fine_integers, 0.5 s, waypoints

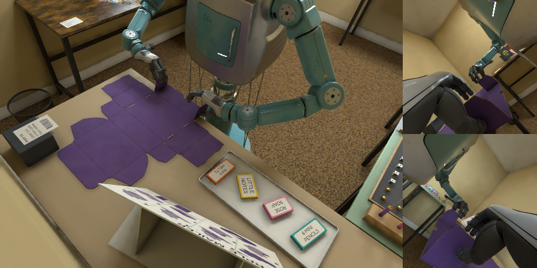R 327 -108 64, 12 66 -75, 14 73 67, 39, tips 15 19 124, 21 72 125, 4 73 125. L 325 91 56, 10 -66 -74, -13 73 -67, 56, tips 15 -8 123, 21 -79 125, 4 -79 125. Base. Camera 924 574 790, -52 -39 -76, -66 74 8
32659,-10778,6386,2629,28656,10951,3857,1532,1876,12410,2117,7216,12517,422,7251,12540,32502,9095,5616,-2395,28755,-11026,5601,1459,-819,12332,2078,-7937,12522,400,-7904,12541,0,0,0

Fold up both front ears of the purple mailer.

32672,-8891,5451,2632,28666,10924,3630,1510,2131,12421,2112,7213,12502,426,7259,12536,32547,6655,5433,-2407,28781,-11001,4992,1572,-1496,12419,2073,-7948,12557,405,-7895,12536,5,-24,1
